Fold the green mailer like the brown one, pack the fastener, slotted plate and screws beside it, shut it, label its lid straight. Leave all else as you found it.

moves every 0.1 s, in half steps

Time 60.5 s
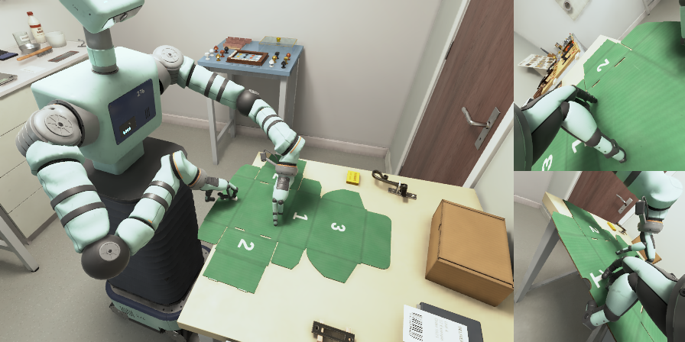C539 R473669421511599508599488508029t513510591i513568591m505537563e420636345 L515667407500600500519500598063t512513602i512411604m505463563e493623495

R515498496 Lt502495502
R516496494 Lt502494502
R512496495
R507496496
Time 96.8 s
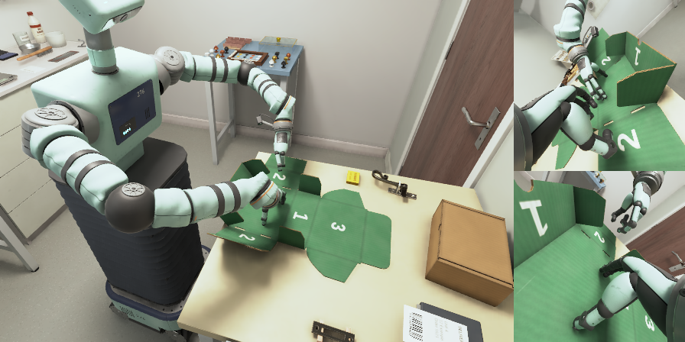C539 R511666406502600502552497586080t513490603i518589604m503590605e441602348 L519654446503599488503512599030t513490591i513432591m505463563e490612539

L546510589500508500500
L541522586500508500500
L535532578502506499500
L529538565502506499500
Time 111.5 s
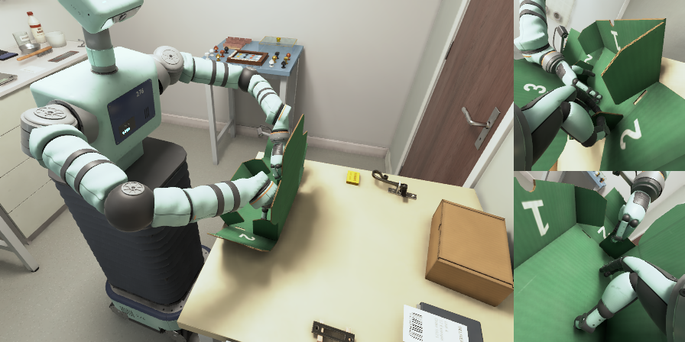C539 R511666406502600502552497585080t513491602i518589604m503591605e441602348 L520659436529595492526500597000t514468589i516456591m506463552e493615530

hold
Rm502491503
hold
Rm503491503
hold
hold
Rm503490503
hold
hold
hold
Rm502489503
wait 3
Re504522507
Re494546505
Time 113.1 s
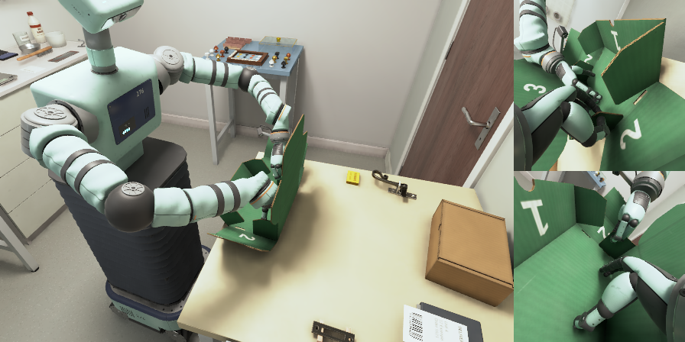C539 R511666406502600502552497585080t513491602i518589604m503591605e441603348 L520659436529595492526500597000t514468589i516456591m506463552e493615530

Rm502488503e490566506
Re488572510
Re487574516
Re487574522
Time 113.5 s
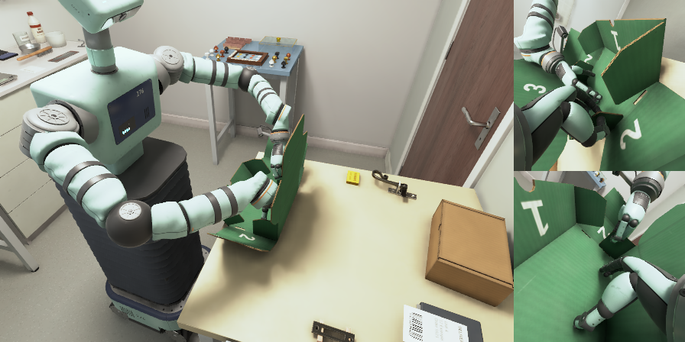C539 R511666406502600502552497585080t513491602i518589604m503591605e438615349 L520659436529595492526500597000t514468589i516456591m506463552e493615530

Re488572526
Re492550522
hold
Rm503487502
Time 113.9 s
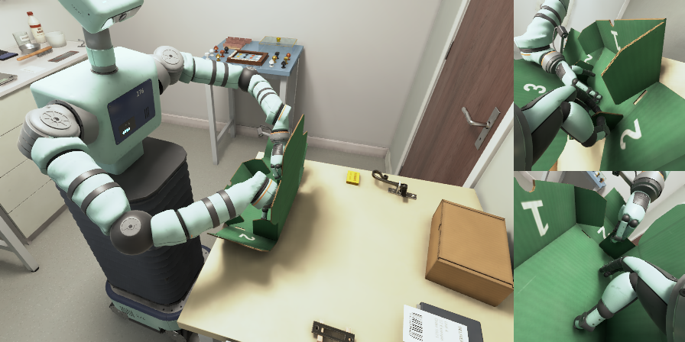C539 R511666406502600502552497585080t513491602i518589604m503591605e436624352 L520659436529595492526500597000t514468589i516456591m506463552e493615530

hold
hold
R497514497t501510504i500493501m502490502
R496494498t500513503i500488501m501489501
R484454503506500500500t500513502i500485501m501487501
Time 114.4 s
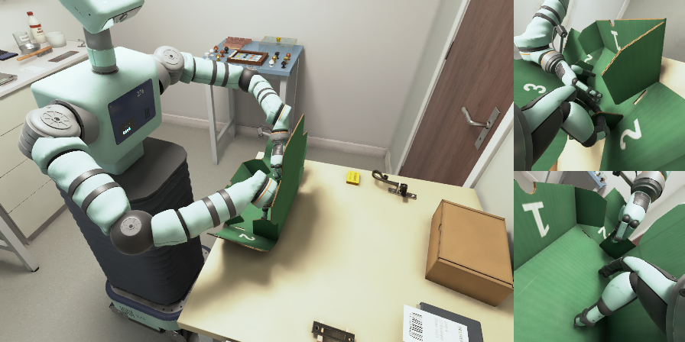C539 R511666406501600501552498586075t513496605i518582605m504586606e436624351 L520659436529595492526500597000t514468589i516456590m506463552e493615530

R474416509515502493500t500511500i500488500m500489500
R460404515517502489500t500506499i500495500m499490499
R448412523519502489500t500502499i500497500m500496499
R430440535521502488500t500499500i500499500m500499500
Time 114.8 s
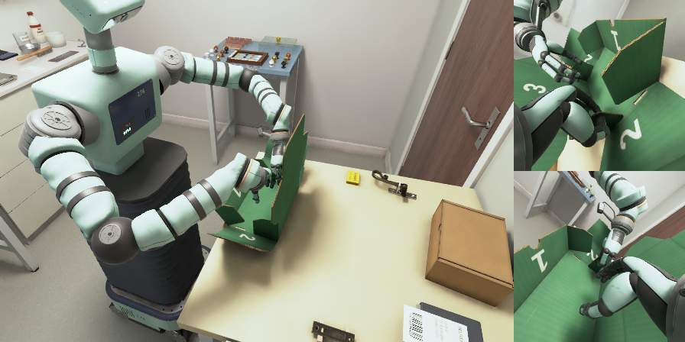C539 R502647410509599513553484584052t513507604i518572605m503573605e430620343 L520659436529595492526500597000t514468589i516456590m506463552e493615530

R415468545521502488500t500514499i500490499m500496499
R408484552519502489500t500501500i500499500m500498500
R409492556521502490500t500509499i500496500m500496500e446546488
R417512560521502490500t500495500i500505500m500500501e447568505
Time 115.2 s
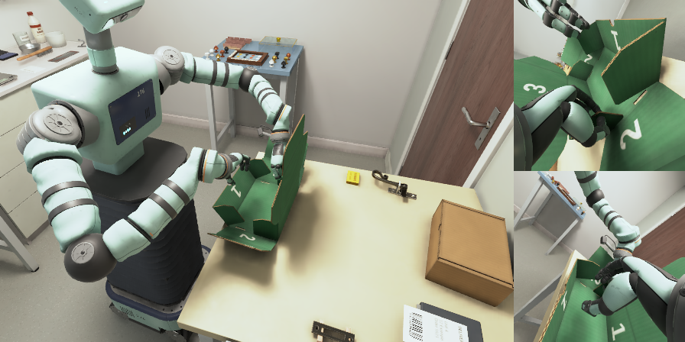C539 R483642421519594527552467579044t513513604i518567605m504570605e418626337 L520659436529595492526500597000t514468589i516456590m506463552e493615530

R424532565519502489500
R432550562519502489500m500501500
R449560554518502490500i500501500
R494562526510502494500
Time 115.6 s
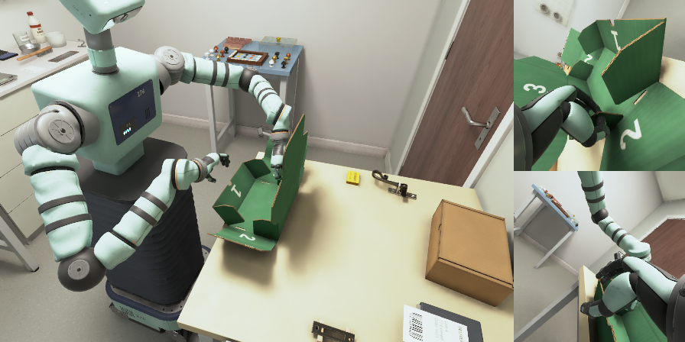C539 R470650433527589538550454573049t513509604i518571605m504571605e404645344 L520659436529595492526500597000t514468589i516456590m506463552e493615530

R540558495504500499500t500499500
R564536477
R569510473500500500500 L503522500500500500500
R560492475e535476494 L501522502498500488500
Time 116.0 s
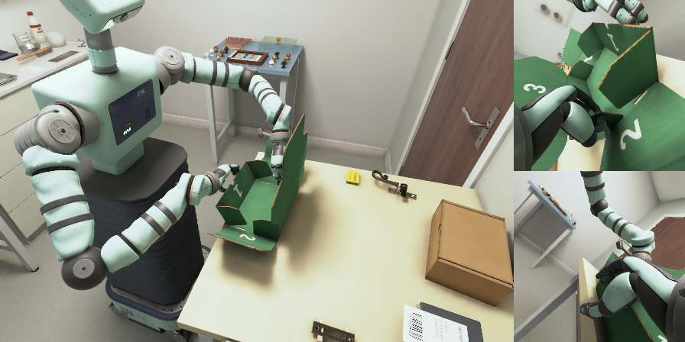C539 R480660432528587541550450571050t513508604i518570605m504571605e408644344 L520659436529595492526500597000t514468589i516456590m506463552e493615530

R545488483 L501524502495500475500
R525490489 L501522502493500470500
L501520502491500468500
Rm499500500 L500520503492500465500
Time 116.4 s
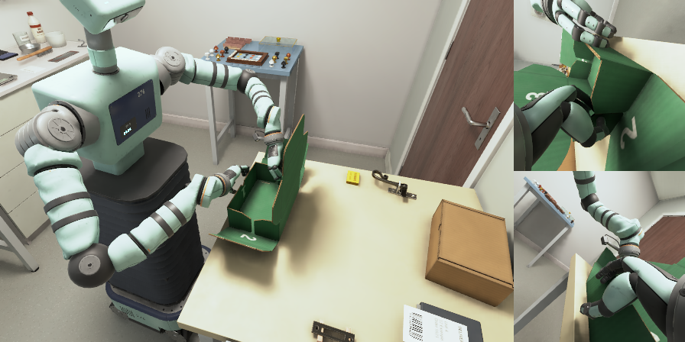C539 R486658429528587541550450571049t513508604i518570605m504571605e411641344 L521659436549586487526500597000t513468589i516456590m506463552e490619534

L500518503492500465500
L498518501492500465500
R501500502 L498518501490500464500
L498516501490500464500
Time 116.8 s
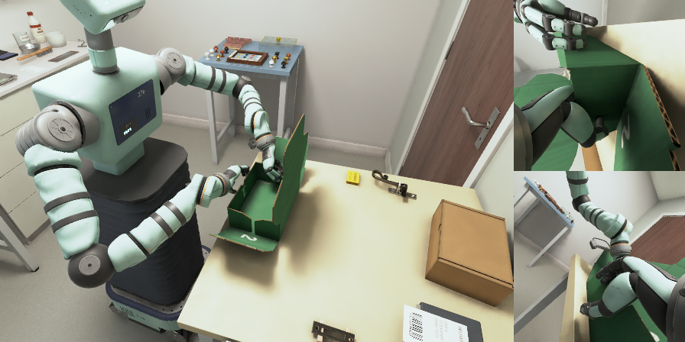C539 R486658429529587541550450571049t513508604i518570605m503570605e411641344 L521660436570569482526500597000t512468590i516457590m506463552e484628537

L500516503491500468500
L500514500496500480500
L501514502498500491500
L501514502
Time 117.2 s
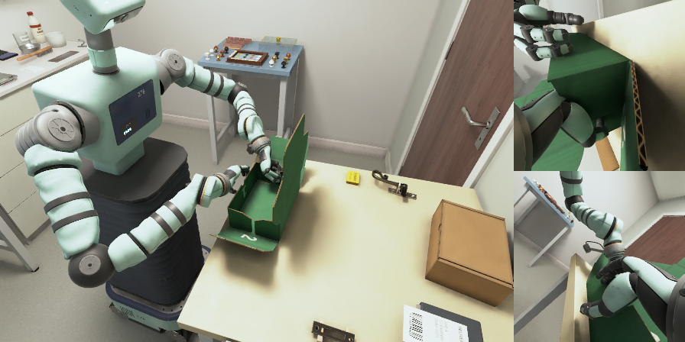C539 R486658429529587541550450571049t513508604i518570605m503570605e411641344 L521660436579558479526500597000t512469590i516457590m506463552e480634538

L501514502499500496500
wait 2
Rm501500500
R498500501
hold
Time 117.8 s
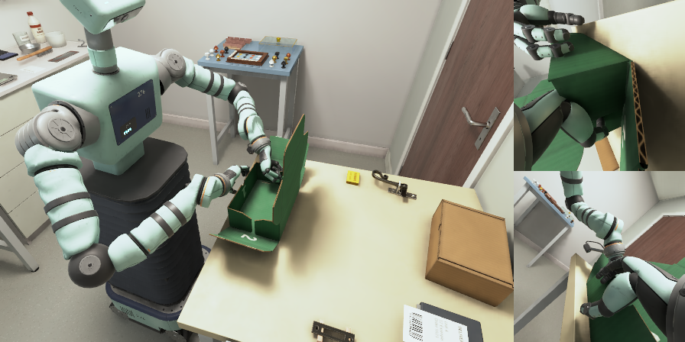C539 R486658429529587541550450571049t513508604i518570605m504571605e411641344 L521660436579558479526500597000t512469590i516457590m506463552e480634538

hold
R500498500
Rm499500500
R482494494494500505500
R450488487483500511500
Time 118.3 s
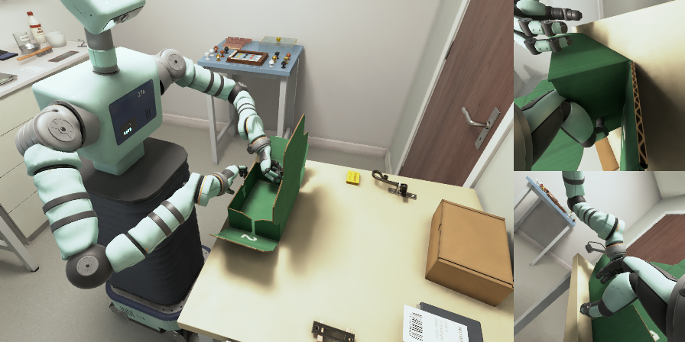C539 R483658428526589538551454573049t513508604i518570605m503570605e411641343 L521660436579558479526500597000t512469590i516457590m506463552e480634538

R436488465480500514500
R442490434485500510500
R452492412491500508500
R457494406492498506500e428438446
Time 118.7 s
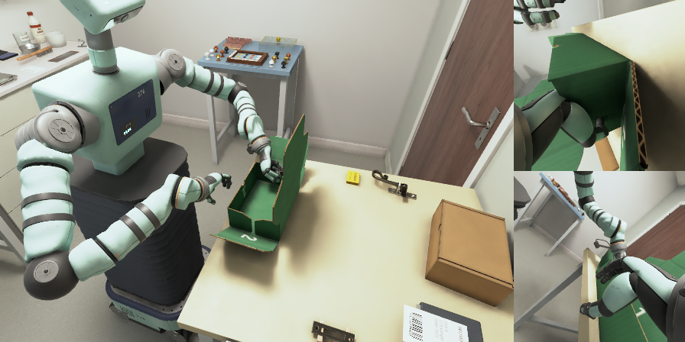C539 R470656413520594528554465577049t513508604i518570605m503570605e401630332 L521660436579558479526500597000t512469590i516457590m506463552e480634538

R460494406494498505500
R462494406494500505500
R466494403498500504500
R470494400506500498500
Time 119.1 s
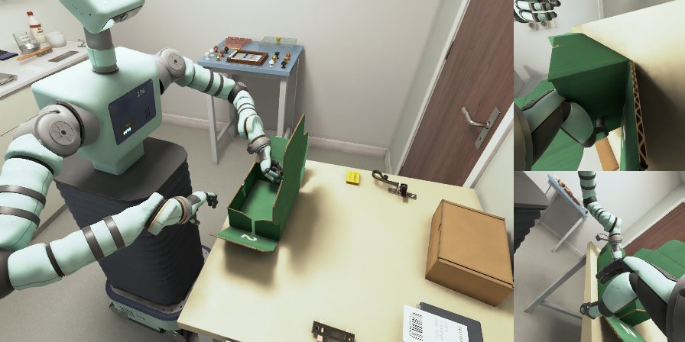C539 R463655394518595526554469578049t513508604i518570605m503570605e384617323 L521660436579558479526500597000t512469590i516457590m506463552e480634538

R475496396514500491500e412486498 L501512502
R479498395518500487500 L501510502498500494500
R482498395521500485500 L501508502498500491500
R487498395523500483500e450548524 L501506502497500490500
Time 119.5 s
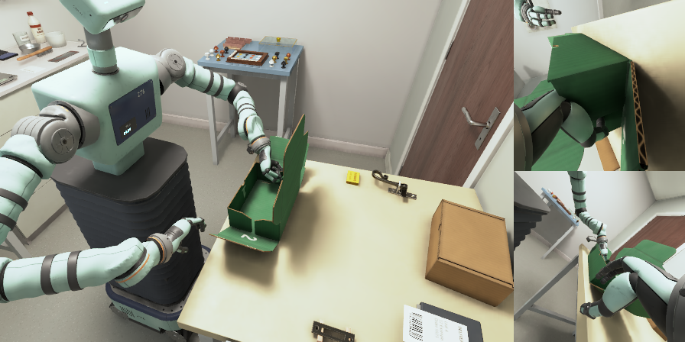C539 R458654369527588540550452572049t513508604i518570605m503570605e367617325 L521659436579557479526499597000t512469590i516457590m506463552e480634539

R507500400520500486500e489568527 L501504502
R537506411514496491500e542574525 L501502502497500490500
R563512423506494495500e583568521
R575514431503494497500e605550519
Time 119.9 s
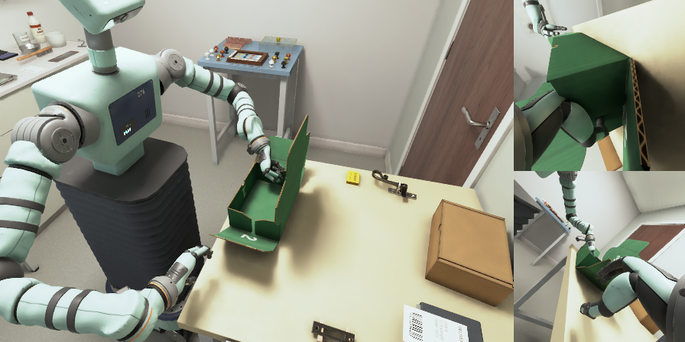C539 R465656352531582548544443569049t513508604i518570605m503570605e373632330 L522659436581555479526499597000t513469590i516457590m506463552e480634539

R572514442502496499500e605532519 L500504503
R562510456500496500500e598520520
R542506472500498500500e572510517
R519502489e535504510
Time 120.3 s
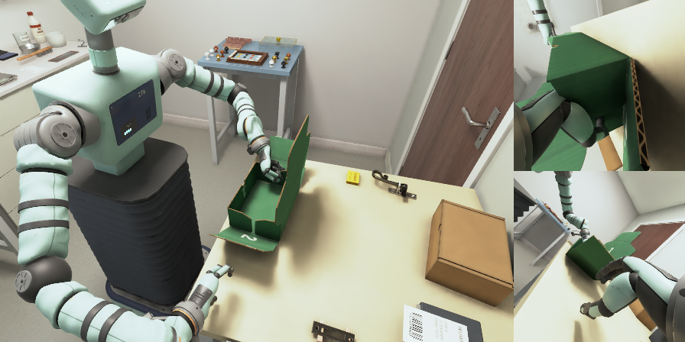C539 R478659342530581551542441569049t513508604i518570605m503570605e393637334 L522659436581555479526499597000t513469590i516457590m506463553e479635539

hold
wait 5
R498496501
hold
R500496503
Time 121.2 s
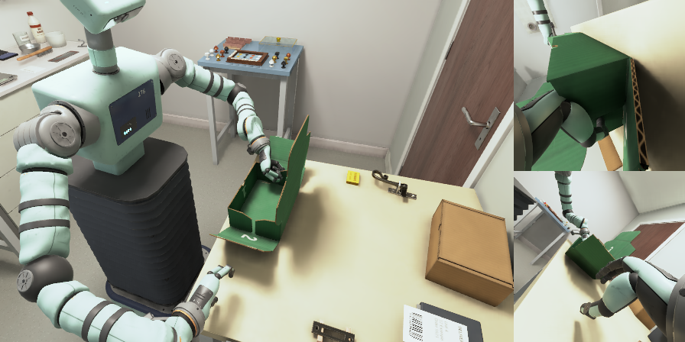C539 R478659341530581550542441569049t513508604i518570605m503570605e394637334 L522659436581555479526499597000t513469590i516457590m506463553e479635539

hold
R505498509
R521496540503500497500
R538494573506498495500
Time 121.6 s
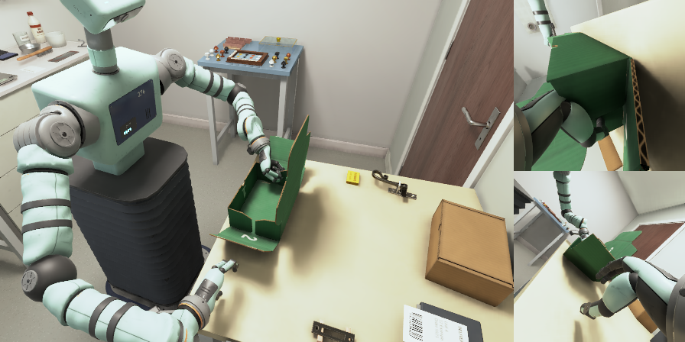C539 R481658345530580551542440569049t513508604i518570605m503570605e394638335 L522659436581555479526499597000t513469590i516457590m506463553e479635539

R540486581512498492500
R533474577516500491500
R525462570512502492500
R521454566
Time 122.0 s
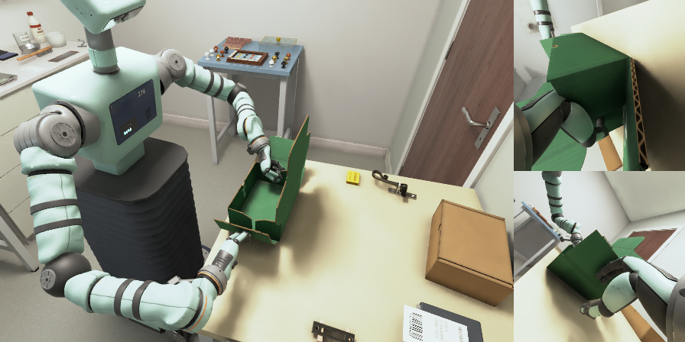C539 R488653362534574558538432563049t513508604i518570605m503570605e398643340 L522659436581555479526499597000t513469590i516457590m506463553e479635539

R523454564
R523456564
R522466560498500501500m501501500
R521476558497500503500
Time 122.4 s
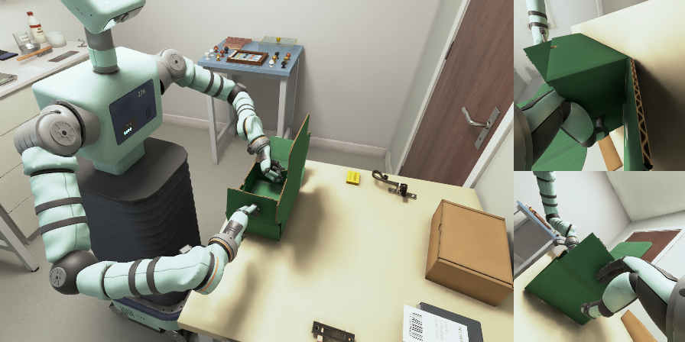C539 R494644377534574557539433564049t513508604i518569605m503571605e402644342 L522659436581555479526499597000t513469590i516457590m506463553e479635539

R518486553494500502500
R516496547490500506500i500502500
R515504542481498511500
R513508537473500515500
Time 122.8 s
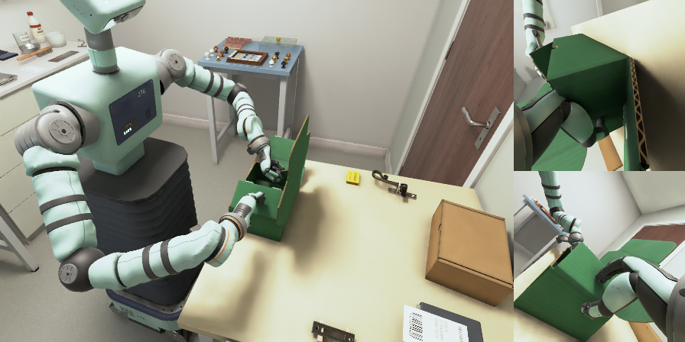C539 R497644385530581551541441569049t513508604i517569605m504571605e407641342 L522659436581555479526499597000t513469591i516457591m506463553e479635539

R509508526473500515500i501503501
R506508516479500512500i501503501
R503506513481500511500
R503508513481500511500i500502500
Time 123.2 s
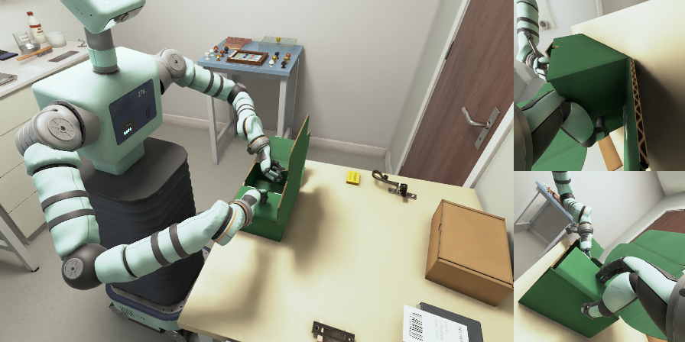C539 R498647389521592535547460579050t513508604i518572606m504570605e412636340 L522659436581555479526499597000t513469591i516457591m506463553e479635539

R504514515476500515500i500500499m499500500
R503522513471500519500i500499499
R502526509470500517500
R502528506472500516500m500501501
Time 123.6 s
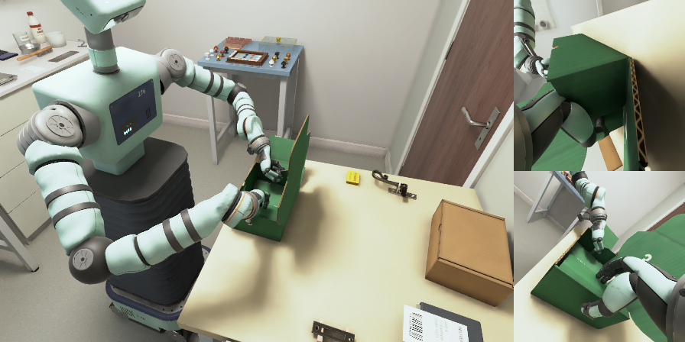C539 R499652390509598515550483585050t513508604i518571605m503571605e418629339 L522659436581555479526499597000t513469591i516457591m506463553e479635539

R502528506472500516500
R501522504473500515500 L498504501
R500512503485500510500
R498502501495500504500m500499500
